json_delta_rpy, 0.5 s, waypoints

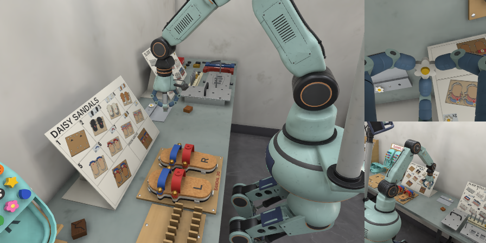R 472 -53 130, 2 -1 -100, 70 72 1, 28, tips 0 -23 132, 20 11 132, -19 11 132. Base. Camera 201 724 587, 21 -81 -54, -97 -24 -1

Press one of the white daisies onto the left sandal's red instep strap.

{"arm": {"position": {"x": -84.1, "y": 184.0, "z": 1.8}, "rotation": {"roll": 0.3, "pitch": 0.8, "yaw": -28.8}, "grip": 0.10, "thumb": {"thumb_x": 0.0, "thumb_y": 1.6, "thumb_z": -0.7}, "index": {"index_x": -2.7, "index_y": -1.3, "index_z": -1.7}, "middle": {"middle_x": 3.2, "middle_y": -1.7, "middle_z": -1.4}}, "base": {"forward": 0.0, "left": 0.1, "turn_left": 0.0}}
